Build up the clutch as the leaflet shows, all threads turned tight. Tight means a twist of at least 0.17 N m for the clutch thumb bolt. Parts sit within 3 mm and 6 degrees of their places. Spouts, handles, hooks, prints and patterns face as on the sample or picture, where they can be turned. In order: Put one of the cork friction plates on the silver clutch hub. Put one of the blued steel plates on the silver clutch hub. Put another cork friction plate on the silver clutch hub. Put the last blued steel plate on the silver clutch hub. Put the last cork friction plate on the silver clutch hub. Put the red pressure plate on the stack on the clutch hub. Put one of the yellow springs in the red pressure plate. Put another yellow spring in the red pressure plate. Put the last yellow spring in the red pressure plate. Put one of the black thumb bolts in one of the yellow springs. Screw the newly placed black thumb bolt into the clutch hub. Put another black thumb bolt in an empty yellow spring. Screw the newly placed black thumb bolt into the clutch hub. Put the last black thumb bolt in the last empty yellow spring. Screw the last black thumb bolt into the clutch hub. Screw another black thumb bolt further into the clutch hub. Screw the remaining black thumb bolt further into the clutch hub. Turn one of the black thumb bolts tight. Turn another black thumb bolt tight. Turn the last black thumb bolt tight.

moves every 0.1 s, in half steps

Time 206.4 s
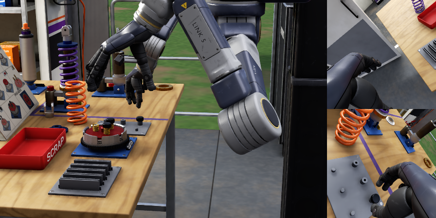C517 R476624692500600500452500588035t515522624i524572625m506572625r490540566l478539559e522526721 L480564520500600500599500486096t515512623i521394624m504394625r487393622l472396602e540574485

R519540534500468500500e567536536
R511538520502472501500e550540525
R505534509501478503500e537546515
R502530501499486502500e533546514
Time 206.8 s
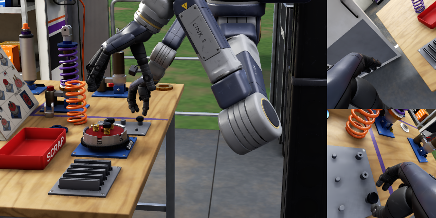C517 R479632697500600500434500575035t515522624i524572625m506572625r490540566l478539559e534535727 L480564521500600500599500486096t515512623i521394624m504394625r487393622l472396602e540574485

R503524499500494500500e520542508
R503520499e514538503
R500512500
R500508500
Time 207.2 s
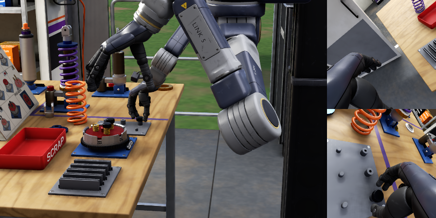C517 R479637697500600500432500574035t515522624i524572625m506572625r490540566l478539559e538543729 L480564521500600500599500486096t515512623i521394624m504394625r487393622l472396602e540574484

hold
R502500501
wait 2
Rt500504500i500496500m500497500
Rm500496500
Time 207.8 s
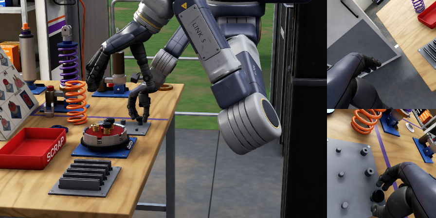C517 R479637697500600500432500574032t515523624i524570625m506570625r490540566l478539559e538543728 L480564520500600500599500486096t515512623i521394624m504394625r487393622l472396602e540574484

Rt500504500i500496500
Rt500503500i500496500m500496500
Rt500503500i500496500m500496500
Rt500503500i500496500m500496500
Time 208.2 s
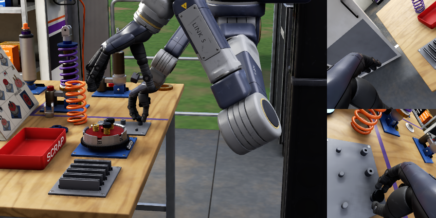C517 R479637697500600500432500574023t515527624i524565625m506565625r490540566l478539559e538543728 L480564520500600500599500486096t515512623i521394624m504394625r487393622l472396602e540574484

Rt500503500i500495500m500496500
Rt500504500i500495500m500496500
Rt500499500i500495500m500496500
Rt500501500i500499500m501500500
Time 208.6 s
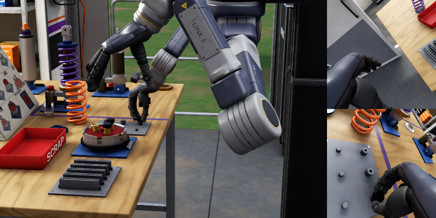C517 R479637697500600500432500574020t515527625i524561626m506562625r490540566l478539559e538543728 L480564520500600500599500486096t515512623i521394624m504394625r487393622l472396602e540574484

Rt501507498i499498499m500499499r500500499l501500499
Rt502514496i499496498m500497498r500500497l501500497
Rt502516496i499494498m500495498
R502494501500496500500t501513497i499493498m500494498r500500497
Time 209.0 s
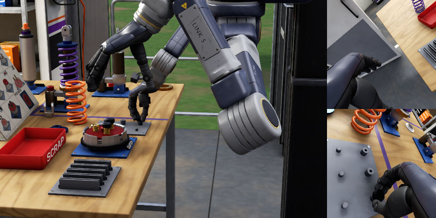C517 R479637697500600500432500573017t515530624i524562625m506563625r490540563l479539557e538543728 L480564521500600500599500486096t515512623i521394624m504394625r487393622l472396602e540574484

R502488501500490500500i498492498r500500497l501500498
R501480498500482500500l501500498
R500472494500476500500r500500497l500500498e527476507
R497458486499470502500t502513496r500500497l500500498e533472505
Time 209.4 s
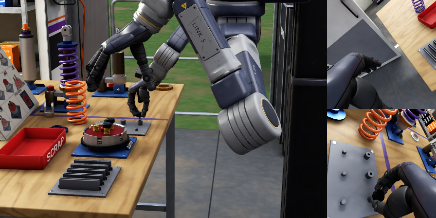C517 R478632696500600500422500562017t515530624i523562626m506562625r490540560l479539555e541539729 L480564520500600500599500486096t515512623i521394624m504394625r487393622l472396602e540574485

R493446475499464502500e522454500
R485444463500462500500r500501498l500501498e502442496
R478448454500464500500e482440491
R470460442500464500500
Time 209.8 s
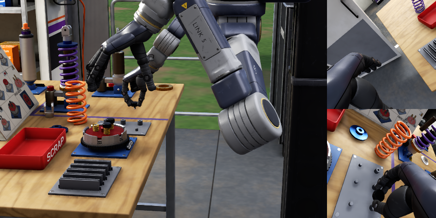C517 R474621687500600500408500538017t515530624i523562626m506562625r490540558l479540552e542527728 L480564520500600500599500486096t515512623i521394624m504394625r487393622l472396602e540574485

R461472436500464500500r500501499l500501499
R455484432498464499500e458504491
R453490431498462499500
R453492431500462500500r499501499l500501499
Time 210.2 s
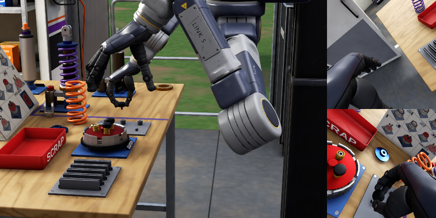C517 R464617672500600500401500510017t515530624i523562626m506562625r490541557l478541552e531525725 L480564521500600500599500486096t515512623i521394624m504394625r487393622l472396602e540574485

R451492430499464502500
R453494431499466502500e436490465
R456496434499468502500r500501499e438486462
R460500438500474500500
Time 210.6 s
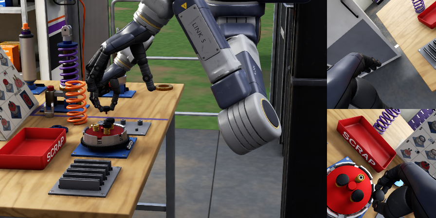C517 R453617657500600500401500485017t515530624i523562626m506562625r490542556l478542551e517523718 L480564520500600500599500486096t515512623i521394624m504394625r487393622l472396602e540574485

R466506445500482500500
R477510456
R486512466499496502500
R490510477
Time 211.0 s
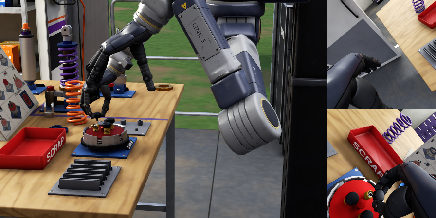C517 R448619647500600500402500478017t515530624i523562626m506562625r490543556l478542551e508526712 L480564520500600500599500486096t515512623i521394624m504394625r487393622l472396602e540574485

R495506487
R498502495
hold
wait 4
R504500502
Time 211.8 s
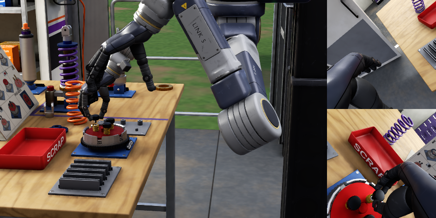C517 R447620646500600500402500478017t515530624i523562626m506562625r490543556l478542551e507528711 L480564520500600500599500486096t515512623i521394624m504394625r487393622l472396602e540574485

hold
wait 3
R504502502
R504504500
R503506499
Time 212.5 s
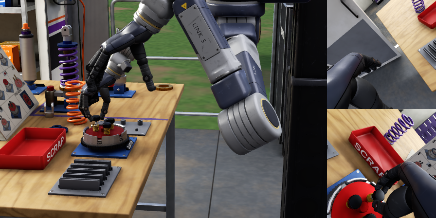C517 R448620646500600500402500478017t515530624i523562626m506562625r490543556l478542551e507528711 L480564520500600500599500486096t515512623i521394624m504394625r487393622l472396602e540574485

R503508499
R502510501e492502492
R502508501e495500496
R502506501e498504499
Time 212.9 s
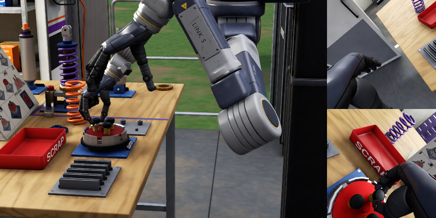C517 R448623646500600500402500478017t515530624i523562626m506562625r490543556l478542551e506529711 L480564520500600500599500486096t515512623i521394624m504394625r487393622l472396602e540574485

Re498504499
hold
hold
hold
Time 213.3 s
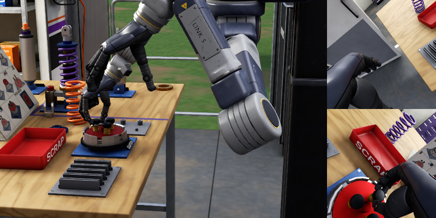C517 R448623646499600500402499478017t515530624i523562626m506562625r490543556l478542551e506530711 L480564520500600500599500486096t515512623i521394624m504394625r487393622l472396602e540574485

R504500502500508500500t501512497i499493498r500501500
R503502503500518500500
R503500503498526499500
R503500503501538498500
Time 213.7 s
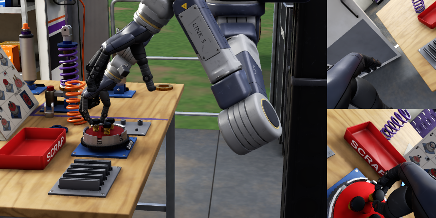C517 R448623646500600499401500490017t515530624i524562626m506562625r490543556l478542551e506533711 L480564520500600500599500486096t515512623i521394624m504394625r487393622l472396602e540574485

R502502501501568498500e464534468
R502500501500594500500
R502500501502606501500t501511498e443550433
R502500501502610501500i499494498e444550421
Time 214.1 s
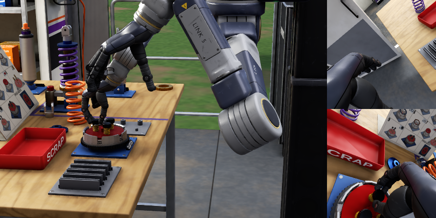C517 R448623646500600499414500551017t514530624i524561626m506562625r490543556l478542551e496542701 L480564520500600500599500486096t515512623i521394624m504394625r487393622l472396602e541574485

R502500501502612501500t502511497e451546419
R502500501500610500500t502510497i500495498m499495498
R502500501500610500500t503508498i500496499m499496499e472546430
R502500501500606500500t502505499i499497499m500497499
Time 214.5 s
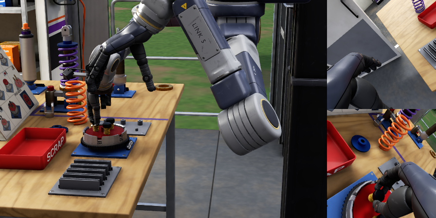C517 R448623646500600499481500598017t514530624i525561625m506562625r490543556l478542551e488552686 L480564520500600500599500486096t515512623i521394624m504394625r487393622l472396602e540574485

R502500501500586500500t501502500i499499500m501499500e484518450
R502500501500556500500t500499500i499500500m501501500e486494466
R502500501500508500500t500498500i500502500m500502500
R502500501500462500500t500497500i500503500m500503500e501482513
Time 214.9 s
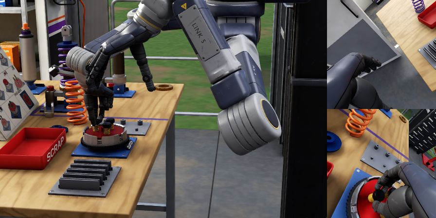C517 R448623646500600500522500598020t514528624i524563626m506564625r490543556l478542551e486554679 L480564520500600500599500486096t515512623i521394624m504394625r487393622l472396602e540574485

R502498501500424500500t500496500i500504500m500504500
R501498503500402500500i499505500m500504500r500498503l500498504e515462552
R503498503500394500500t501498500r500499503l500499503
R503500503500392500500r500498507l501498506
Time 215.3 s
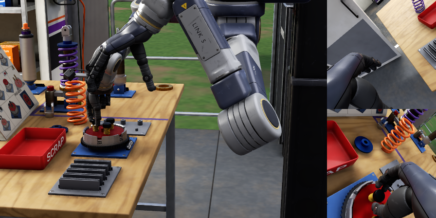C517 R448623646500600500455500590029t514525624i524569626m506568625r490542558l478540553e489546689 L480564520500600500599500486096t515512623i521394624m504394625r487393622l472396602e540574485

R503500503498390499500t501500500r500499504l501500503
R504498502498390499500l500500503e552458578
R504498502498392499500r500500502l500500502e555450570
R503500503498396499500t500505500i500494500m500495500r500499504l501499503
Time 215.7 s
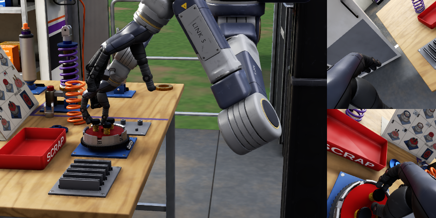C517 R448623646501600500404501527029t515525624i523569626m506569625r490541563l478540557e499537705 L480564520500600500599500486096t515512623i521394624m504394625r487393622l472396602e541574485

R501498503499414502500e545460542
R499498502499442502500t500505500m500495500
R499498502497490501500t501506499i500496499m500498499r500501500
R500498500497538501500t501513496i499492497m500494497r500500497l500500498e487524490
